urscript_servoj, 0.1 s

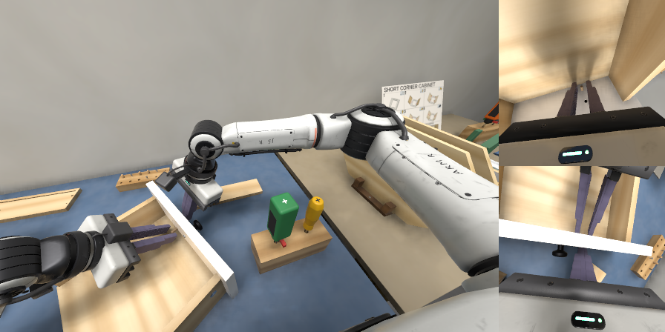R joints 91 19 -93 95 -89 65 135, 461 59 67, 8 36 -93, 84 47 26, 0. L joints 87 65 -105 133 -124 40 17, 435 114 49, 44 -51 -74, 86 49 18, 22. Torso joints 292. Base. Camera 152 -26 472, 73 -23 -64, -30 -95 0
servoj([1.5940, 0.3231, -1.6285, 1.6570, -1.5451, 1.1377, 2.3520]) # right
rq_move(255) # right
servoj([1.5262, 1.1292, -1.8277, 2.3185, -2.1690, 0.6944, 0.3033]) # left
rq_move(211) # left
set_torso([0.292])
set_base([0.000, 0.000, 0.0000])

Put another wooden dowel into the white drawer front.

servoj([1.5935, 0.3239, -1.6284, 1.6562, -1.5448, 1.1375, 2.3505]) # right
servoj([1.6080, 1.1704, -1.8213, 2.3381, -2.0593, 0.7445, 0.1459]) # left
rq_move(217) # left
